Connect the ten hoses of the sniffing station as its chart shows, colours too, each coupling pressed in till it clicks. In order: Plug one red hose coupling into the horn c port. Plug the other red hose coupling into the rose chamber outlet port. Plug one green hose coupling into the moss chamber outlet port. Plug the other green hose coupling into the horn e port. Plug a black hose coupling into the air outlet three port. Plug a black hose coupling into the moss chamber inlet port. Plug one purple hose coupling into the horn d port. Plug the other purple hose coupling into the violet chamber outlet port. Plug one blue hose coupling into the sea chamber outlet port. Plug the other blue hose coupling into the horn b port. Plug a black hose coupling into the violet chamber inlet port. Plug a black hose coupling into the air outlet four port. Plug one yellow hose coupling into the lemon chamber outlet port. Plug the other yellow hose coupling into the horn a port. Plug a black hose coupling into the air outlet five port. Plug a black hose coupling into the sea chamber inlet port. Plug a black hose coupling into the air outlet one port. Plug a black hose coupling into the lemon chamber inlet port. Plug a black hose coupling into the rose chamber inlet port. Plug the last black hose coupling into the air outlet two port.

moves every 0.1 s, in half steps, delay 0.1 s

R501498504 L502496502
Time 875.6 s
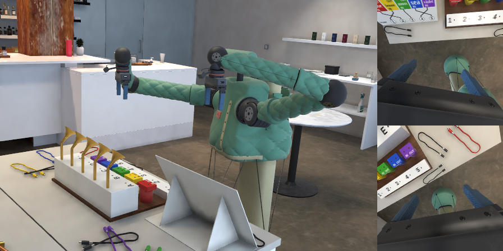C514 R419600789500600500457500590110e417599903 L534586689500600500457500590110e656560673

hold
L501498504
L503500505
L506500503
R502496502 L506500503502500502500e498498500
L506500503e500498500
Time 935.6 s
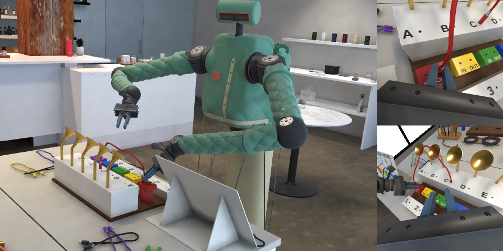C514 R430622714489558419401501514023e405584880 L462666666431571485478499598013e602588610

L506488501
L512480504
L518470504
L522460505
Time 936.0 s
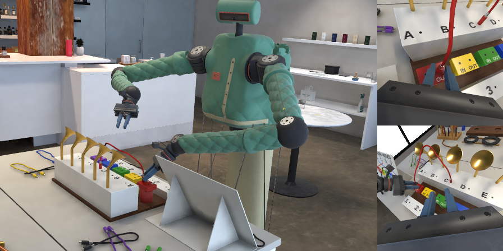C514 R430622714489558419401501514023e405584880 L463664666431571485478499598023e602587609

L529450506
L539446509
L550446507502500498500
L554448502504498499509
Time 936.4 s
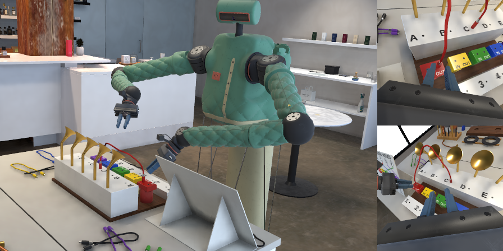C514 R430622714489558419401501514023e405584880 L469655667431571485478499598023e608583608

L556446490509496495500
L554444477515494494500
L546442462519490491500e553438493
L539444451524488487500e549434495
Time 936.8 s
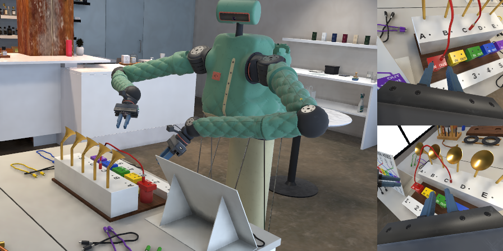C514 R430622714489558419401501514023e405584880 L479644666434574488476494597032e620574607

L533440440528486486500e545432498
L530438431530484484500
L530436429531484482500
L530438429531482480500
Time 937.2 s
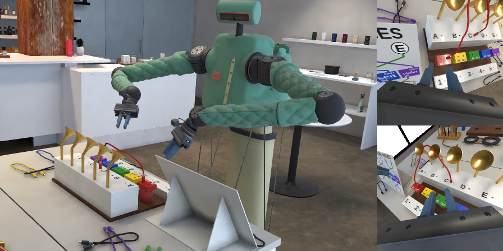C514 R430622714489558419401501514023e405584880 L486633654442581496465479591032e631561607

L528440429529482480500
L524448429527482480500
L514458425527482478500
L505472422527480478500
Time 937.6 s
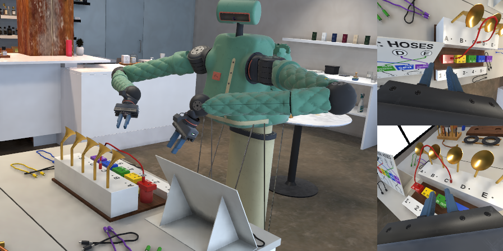C514 R430622714489558419401500514023e405584880 L492621639453588507451467580032e639553608

L493488418525480477500
Re497500492 L486500415523480477500e447494489
L481506417519482476500e433496487
L479508416519482476500e431496486
